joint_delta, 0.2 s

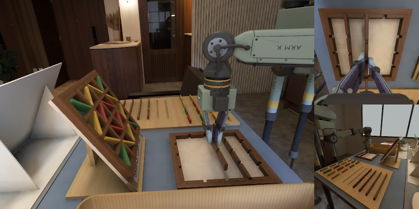R joints -76 102 83 118 76 91 65, 633 110 62, 0 -1 -100, 95 -31 0, 7. Torso joints 588. Base. Camera 915 489 354, -28 -88 -38, -94 33 -5

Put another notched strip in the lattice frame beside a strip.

R490494509500511496511493 B500500500
